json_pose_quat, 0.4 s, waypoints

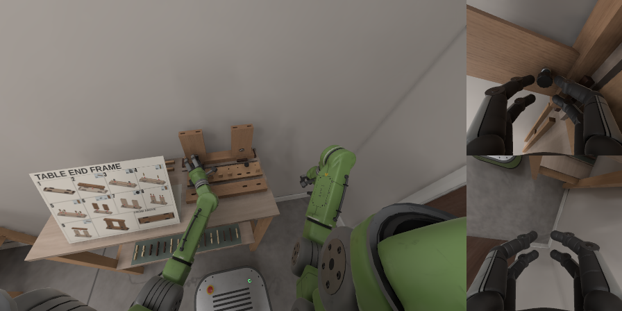R 400 -421 914, 14 -10 -99, 96 25 11, 20, tips 19 -18 147, 18 18 146, -18 18 147, -18 -18 147. L 633 98 935, 97 24 -8, 1 -32 -95, 30, tips 19 23 146, 18 -23 146, -18 -22 147, -18 22 147. Base. Camera 109 -15 1543, 65 -11 -75, -17 -98 0
{"right": {"position": [0.400, -0.421, 0.914], "rotation": [0.086, 0.611, 0.787, 0.006], "gripper": 0.020, "thumb": [0.019, -0.018, 0.147], "index": [0.018, 0.018, 0.146], "middle": [-0.018, 0.018, 0.147], "ring": [-0.018, -0.018, 0.147]}, "left": {"position": [0.633, 0.098, 0.935], "rotation": [0.464, -0.642, 0.354, -0.497], "gripper": 0.030, "thumb": [0.019, 0.023, 0.146], "index": [0.018, -0.023, 0.146], "middle": [-0.018, -0.022, 0.147], "ring": [-0.018, 0.022, 0.147]}, "base": [0.000, 0.000, 0.000]}

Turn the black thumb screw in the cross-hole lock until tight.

{"right": {"position": [0.401, -0.420, 0.914]}, "left": {"position": [0.633, 0.099, 0.935], "gripper": 0.022, "thumb": [0.019, 0.019, 0.146], "index": [0.018, -0.019, 0.146], "middle": [-0.018, -0.017, 0.147], "ring": [-0.018, 0.017, 0.147]}}
